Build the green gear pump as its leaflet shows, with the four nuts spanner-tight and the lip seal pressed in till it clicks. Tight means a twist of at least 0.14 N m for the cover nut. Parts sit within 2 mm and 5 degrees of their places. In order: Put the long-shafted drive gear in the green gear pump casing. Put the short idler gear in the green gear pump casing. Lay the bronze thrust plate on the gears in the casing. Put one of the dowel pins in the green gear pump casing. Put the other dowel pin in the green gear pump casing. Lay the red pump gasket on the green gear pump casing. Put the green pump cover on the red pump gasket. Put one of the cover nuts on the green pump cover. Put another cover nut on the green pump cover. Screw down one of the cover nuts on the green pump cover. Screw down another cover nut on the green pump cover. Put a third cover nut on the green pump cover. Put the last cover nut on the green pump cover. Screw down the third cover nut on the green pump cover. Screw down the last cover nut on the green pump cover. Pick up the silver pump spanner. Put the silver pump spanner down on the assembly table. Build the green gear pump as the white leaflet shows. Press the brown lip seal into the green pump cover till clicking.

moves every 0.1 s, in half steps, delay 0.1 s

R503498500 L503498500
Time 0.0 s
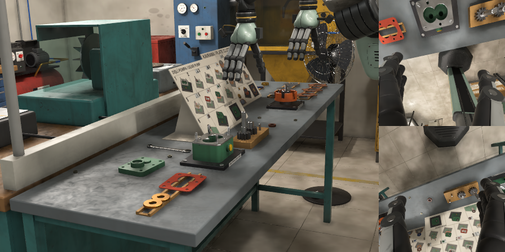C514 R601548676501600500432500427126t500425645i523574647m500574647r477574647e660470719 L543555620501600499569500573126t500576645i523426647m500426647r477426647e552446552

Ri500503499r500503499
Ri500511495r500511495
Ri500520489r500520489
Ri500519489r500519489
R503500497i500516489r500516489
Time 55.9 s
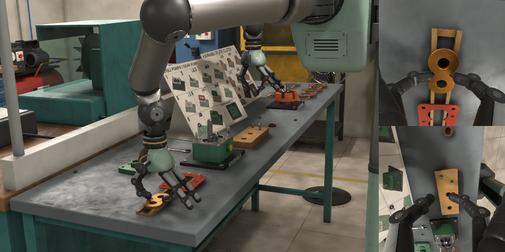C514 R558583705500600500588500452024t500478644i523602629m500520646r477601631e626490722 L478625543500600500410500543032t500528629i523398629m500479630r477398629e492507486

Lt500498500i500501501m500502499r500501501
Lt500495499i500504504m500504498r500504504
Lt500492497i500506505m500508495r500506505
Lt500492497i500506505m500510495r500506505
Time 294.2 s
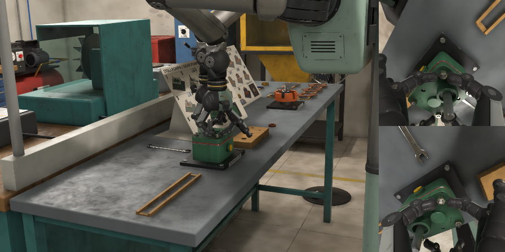C514 R514603647500600500578500563014t500483629i523593637m500515630r477593637e557498699 L520604619500600500402500480013t500517629i523404634m500486630r477404635e487493566

R500496497503424500500t500506497i500497502m500492496r500498502 L502500499500424500500i500502502m500505497r500499499
R502498499500462500500t500504498i500494504m500496498r500497503 L502500499500464500500i500504504m500504498r500501501
R502498499498522501500i500496503m500497499r500496503 L504500499500522500500t500497499i500505504r500502501e503492503
R504498499500572500500t500503499i500497502m500496499r500496503 L503500497500572500500m500504499r500502502
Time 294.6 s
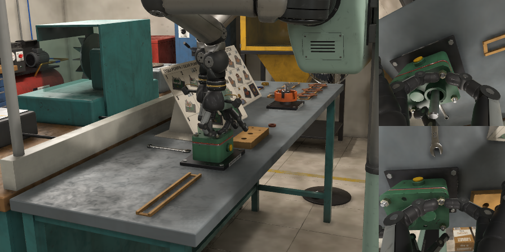C514 R514603648500600501539500592008t500485628i523597633m500511629r477599632e555494697 L520604619500600500423500436008t500515628i523401632m500489629r477400631e485497565

R504500499500594500500t500504499i500498502m500494498r500496503 L503500497498592501500t500496499m500505498r500503502
R503500497500598500500t500505498i500498502m500494497r500496503e499518506 L503500497498596501500t500495498i500503502m500506497r500505504e506474511
R503500497500600500500t500506497i500497502m500493496 L503500497500600500500i500504503m500507497r500504503
R503500497501592502500t500507497i500496503m500491496r500496503 L502500496500592500500t500494498i500505503m500508496r500505503
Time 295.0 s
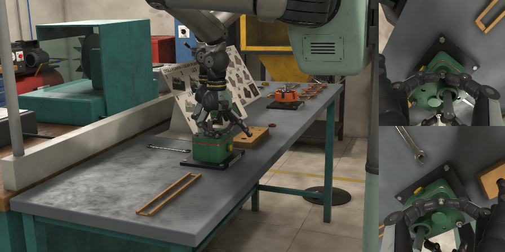C514 R514602647500600500586500551007t500486629i523594636m500511629r477594636e556498699 L520604619500600500400500493007t500514628i523405635m500489629r477404634e487492567

R503500497501558502500i500495503m500490495r500496503 L502500496500556500500t500494497i500505503m500509495r500504503
Rt500507496i500494504r500495503 Lt500493497i500505503m500510495r500505503
R502500499500502500500t500508496i500494504m500489494r500495503 L502500499500502500500i500505503m500511494r500506504
Ri500493504m500488493r500495503 Lt500492496i500506503
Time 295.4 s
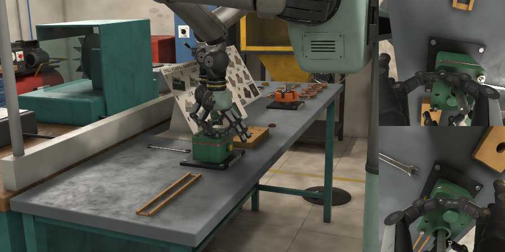C514 R514602647500600501600500509007t500486629i523589639m500511630r477589639e557501699 L520604619500600500407500536007t500514628i523411639m500489629r477409638e488489567

R502500499500496500500t500506497i500496502m500491496 L502500499500498500500t500494497i500504502m500509495
R502500499500486500500t500502499i500501499m500497499r500501500 L502502499500488500500t500498499i500499499m500503498r500499499
R502500499500470500500t500499500i500504497m500501500r500503498 L502502499500470500500t500501500i500496498m500499500r500497498e499502498
R502500499500434500500i500504498e495484494 L502500499500434500500
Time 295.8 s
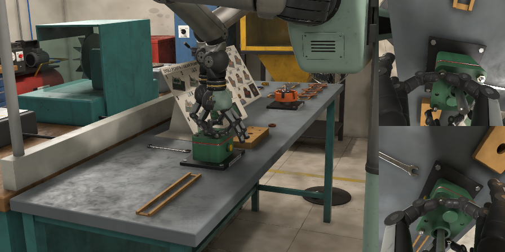C514 R514602647500600500599500513007t500486629i523584642m500511630r477586642e557501699 L520604619500600500406500533007t500514628i523415641m500489630r477413641e488489567

R502500499502408499500t500498500 L502500499501408502500t500502500
R502498499502434499500t500498500m500502500 L502500499501432502500t500502500m500498500
R502498496500476500500t500497500m500503500 Lt500502500m500498500
Rm500502500 L502498499500496500500t500502500m500498500
